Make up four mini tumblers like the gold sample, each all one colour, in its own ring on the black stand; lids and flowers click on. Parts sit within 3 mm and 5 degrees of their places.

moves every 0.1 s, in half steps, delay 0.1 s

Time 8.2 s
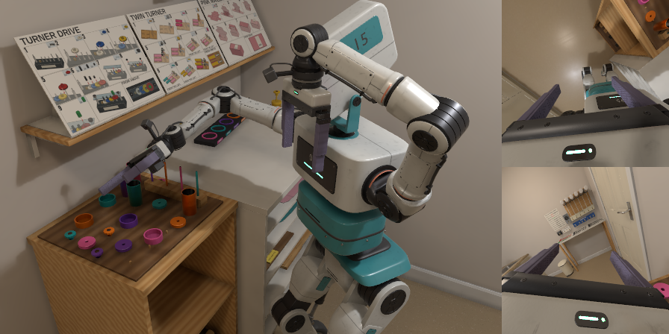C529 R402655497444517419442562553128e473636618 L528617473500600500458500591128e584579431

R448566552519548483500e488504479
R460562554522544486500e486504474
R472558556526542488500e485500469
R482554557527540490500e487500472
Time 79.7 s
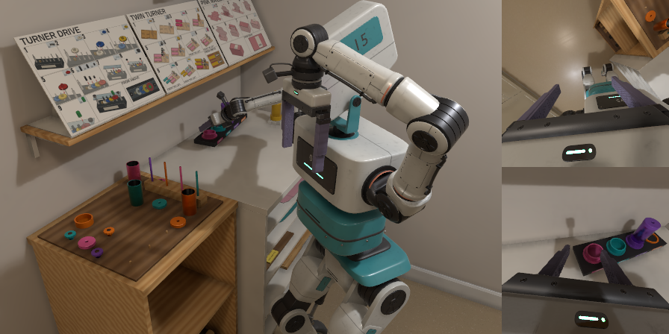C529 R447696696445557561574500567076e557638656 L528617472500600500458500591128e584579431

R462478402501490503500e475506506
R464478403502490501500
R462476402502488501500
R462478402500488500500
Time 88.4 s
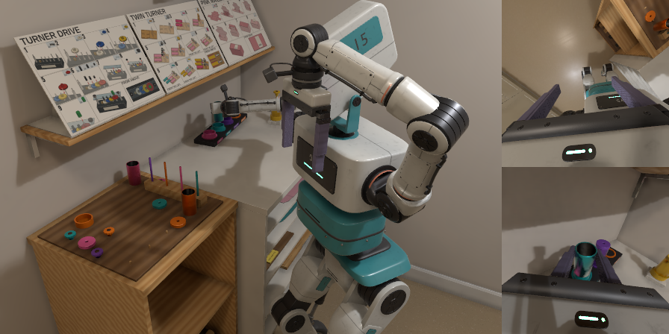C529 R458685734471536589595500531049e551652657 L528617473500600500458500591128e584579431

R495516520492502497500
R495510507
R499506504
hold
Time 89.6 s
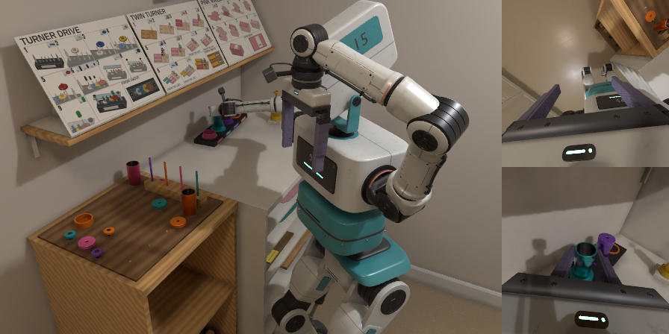C529 R457694739472539588595500531049e546652658 L528617473500600500458500591128e584579431

R503522499
R501514498
hold
hold
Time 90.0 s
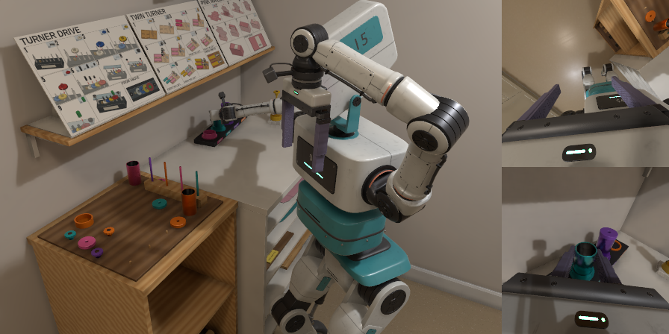C529 R457697739472539588595500530049e545653658 L528617473500600500458500591128e584579431

hold
R500498500500500500519
hold
R500500500
hold
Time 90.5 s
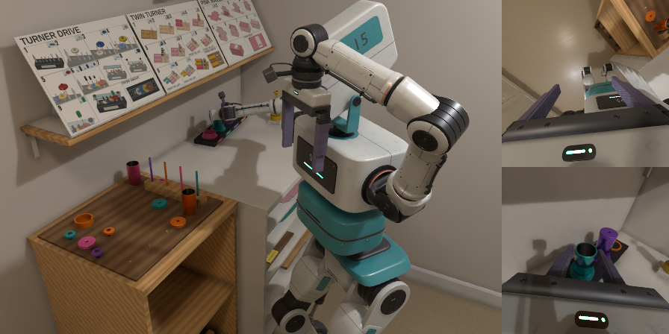C529 R457697739472539588595500530068e545653658 L528617472500600500458500591128e584579431

hold
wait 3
R504484489e513504498
R507468473
R512458460500498500500
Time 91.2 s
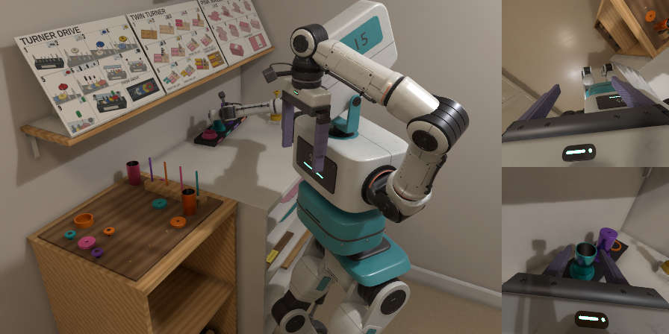C529 R457695737472539588595500531068e548653658 L528617473500600500458500591128e584579431

R510452446502496501500
R503460425504490501500e541496493
R493472404504484501500e539500492
R483478397502480501500e530498494
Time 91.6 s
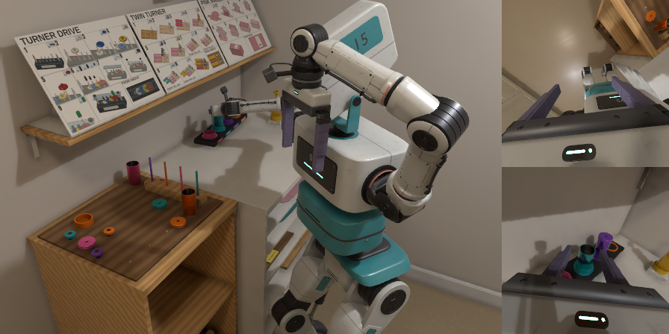C529 R459687725468538587594500535068e555651657 L528617473500600500458500591128e584579431

R475484396500478500500e523498495
R467486395498476499500e511496498
R461488393497476497500e497494501
R459488392497476497500e490496503
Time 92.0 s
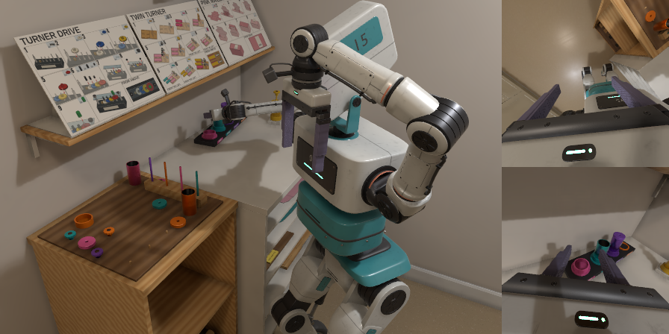C529 R454682702453537580587500550068e560651656 L528617472500600500458500591128e584579432

R457490394494476498508e485494505
R458490396495476496500e476494507
R457490394495474496500e468496506
R457490394495474496500e462498506
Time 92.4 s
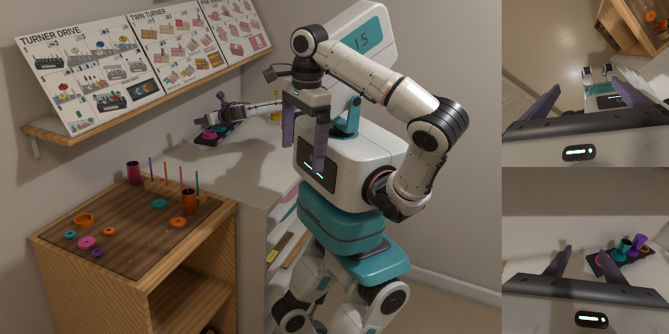C529 R444679676439541568574500567073e554649657 L528617472500600500458500591128e584579431

R456492396496476494500e452496509
R456492396496476494500e445498506
R457494394496474494500
R457494394495476496500
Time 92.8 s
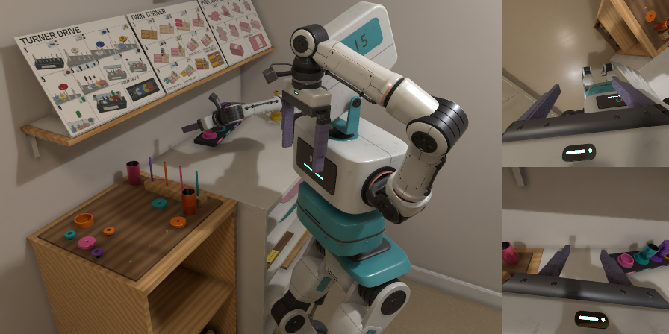C529 R434677652429546554560500580076e542649658 L528617473500600500458500591128e584579431

R459498394496476494500
R457496394496476494500
R456498396496476494500e425498491
R456500396498476495500e422500485
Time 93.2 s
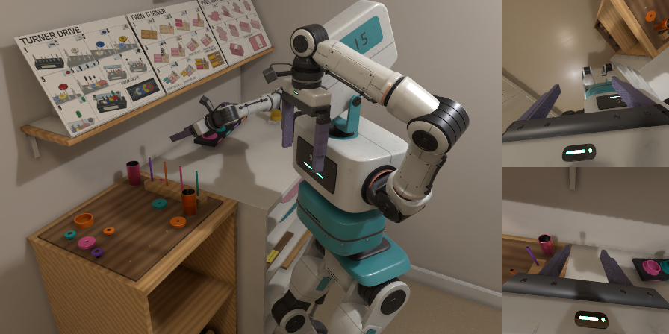C529 R425677628423550539545500589076e526647657 L528617472500600500458500591128e584579431

R458502396498478495500
R459506394498478495500
R456508396498478495500
R456512397498478495500
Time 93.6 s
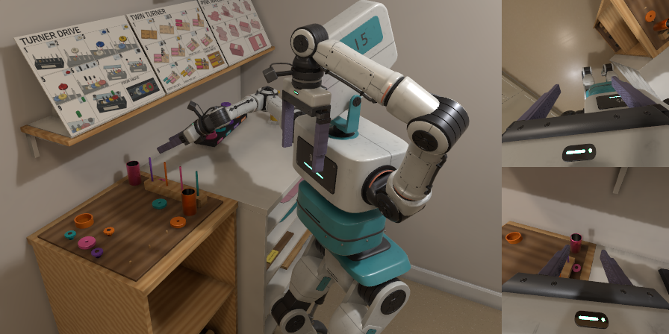C529 R416677605420554524529500596076e507645651 L528617472500600500458500591128e584579431

R456516397498480495500
R453518399498480495500
R450520402498480493500
R448526406500480494500e440496449
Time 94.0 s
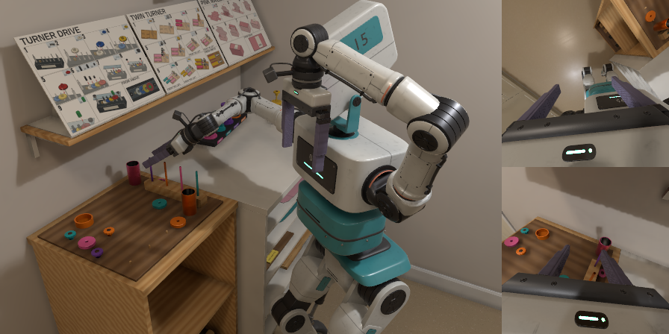C529 R405681582420558511514500599076e490644640 L528617472500600500458500591128e584579431

R448530407499482496500e441492443
R445532411499482496500
R441534414499482496500
R436538422499484496500
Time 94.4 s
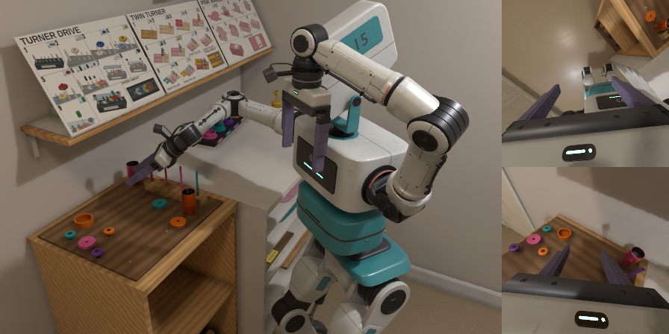C529 R393688562422562501501499600076e478644627 L528617472500600500458500591128e584579431

R432542429499486496500
R424544444499490497500
R420544461498494499500
R420542480
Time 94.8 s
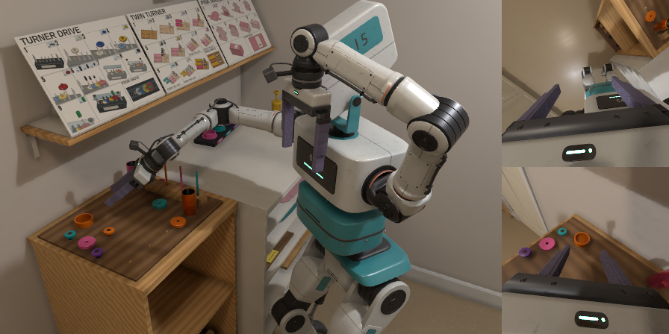C529 R377697547424565494492500600076e469647612 L528617472500600500458500591128e584579431

R422538492500498500500
R437530497
R458522500
R473512503
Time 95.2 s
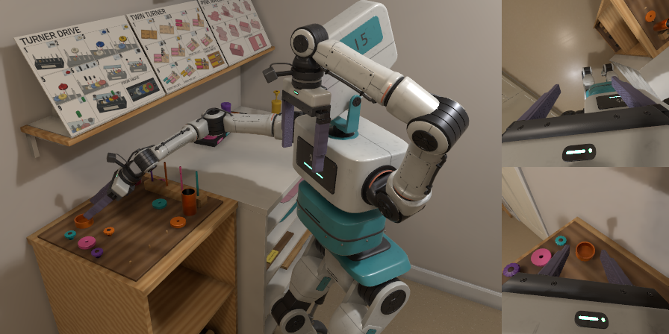C529 R363705544425565493491500600076e465651601 L528617472500600500458500591128e584579431

R484506503499500502500
R493502502
hold
hold
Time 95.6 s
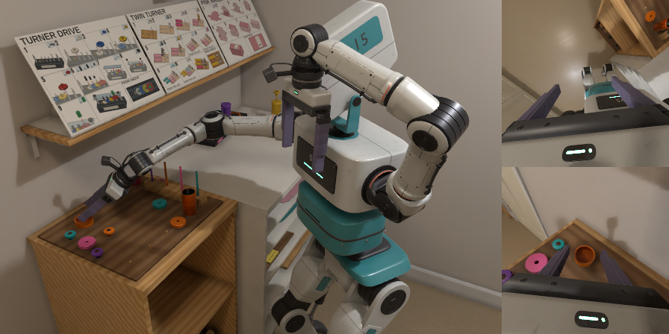C529 R360707544424565493491500600076e465651600 L528617472500600500458500591128e584579431

hold
hold
R499500502
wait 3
R494510500
R490520499
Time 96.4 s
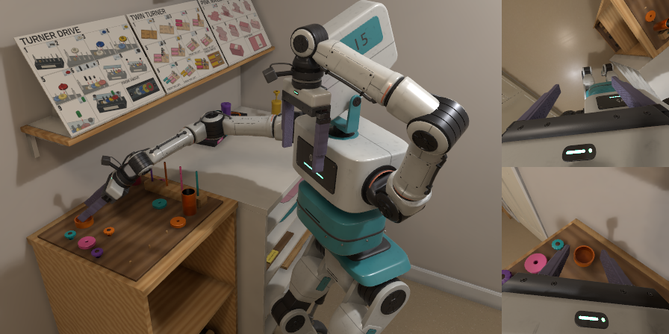C529 R359707545424564493491500600076e465652600 L528617473500600500458500591128e584579431

R488526498
R488526498
R494522500
R497514501
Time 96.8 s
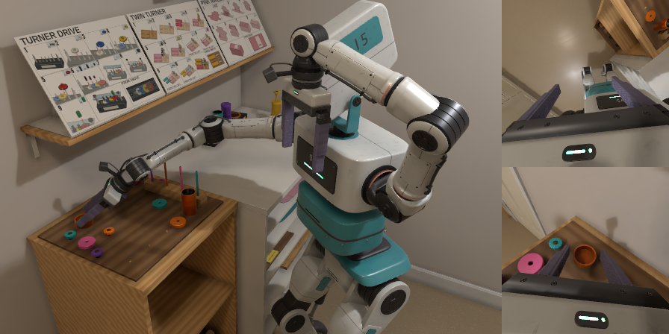C529 R357713544424565493491500600076e465654597 L528617472500600500458500591128e584579431

R498506499
hold
hold
R500500500500500500471
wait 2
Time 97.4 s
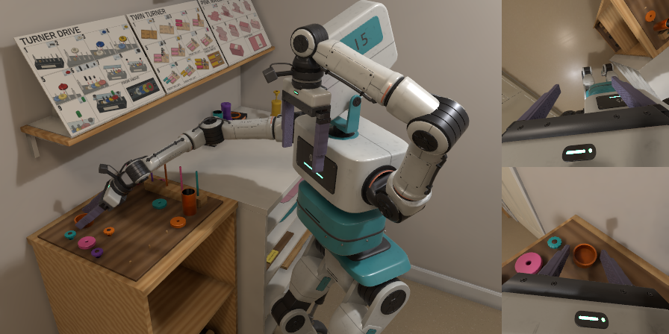C529 R357714544424564493491500600076e465655596 L528617472500600500458500591128e584579431

hold
hold
hold
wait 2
R500482500
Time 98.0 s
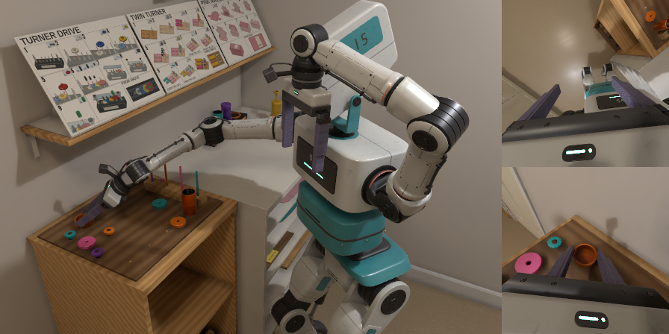C529 R357714544424564493491500600058e465655596 L528617472500600500458500591128e584579431

R502460501
R510442508499500504500e505468529
R519434517499498508500
R537440534500498513500
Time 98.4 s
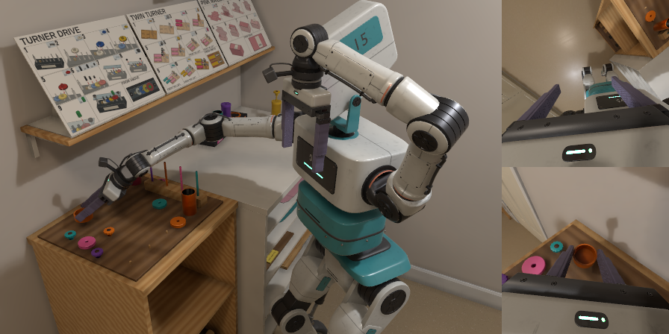C529 R358704545422563492490500600058e466649602 L528617472500600500458500591128e584579431

R554450546498500516500
R565460557498504518500
R571462563498506516500
R573464568499510510500
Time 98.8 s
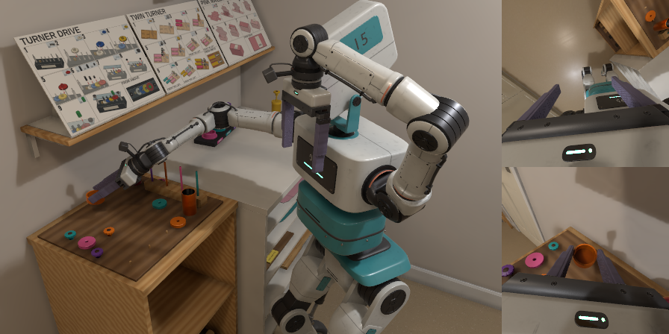C529 R369694554416554492491500600058e472648618 L528617473500600500458500591128e584579431

R573464568500512506500
R573464568501514503500
R573462570501514498500
R572460572500514494500
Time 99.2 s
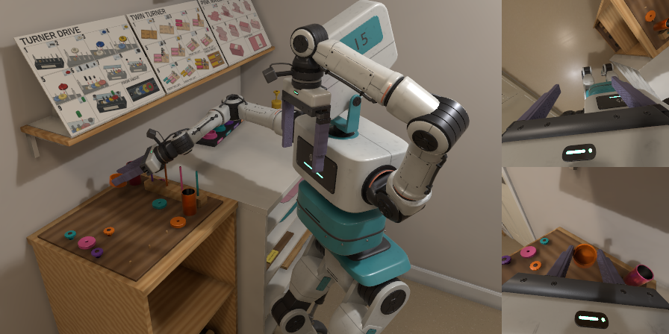C529 R387685571413549500500500600058e487646637 L528617472500600500458500591128e584579431

R570458571501514492500
R568456571500514489500
R567456570499514485500
R562456564498514482500
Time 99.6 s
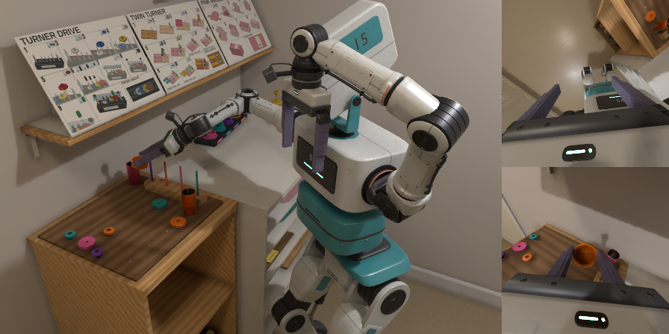C529 R403675587416554508510500599058e499644647 L528617472500600500458500591128e584579431

R555458555498514482500
R540466542499512485500
R528476529500508489500
R514488515
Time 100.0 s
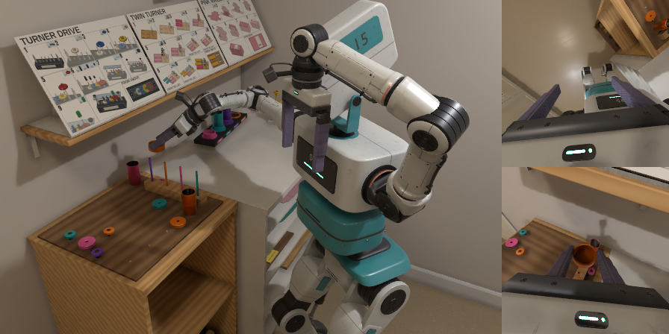C529 R414667598424563515519500598058e504643650 L528617472500600500458500591128e584579431

hold
R500500500
hold
hold
hold
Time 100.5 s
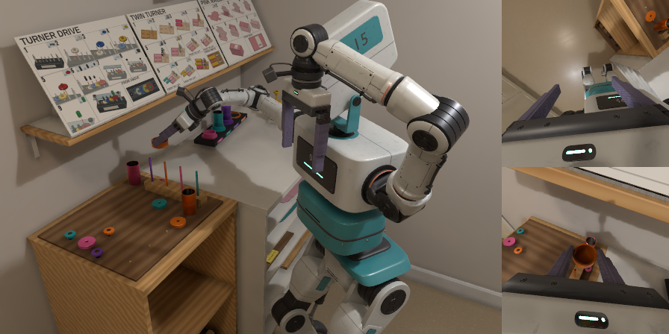C529 R415666599425564515520500598058e504643650 L528617472500600500458500591128e584579431

B499500502
B498500510
B496500520
R501500498 B493500531
B491500541
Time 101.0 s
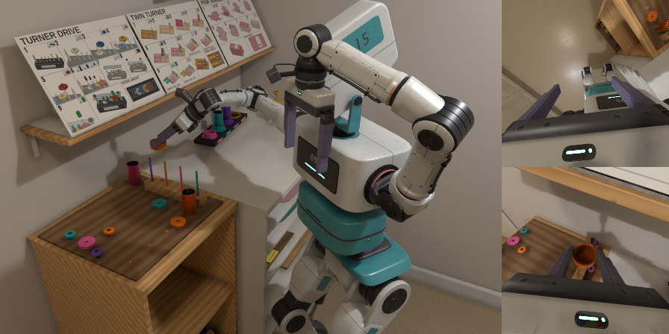C529 R413666593424564512516500599058e499643646 L532617471500600500454500589128e592579433

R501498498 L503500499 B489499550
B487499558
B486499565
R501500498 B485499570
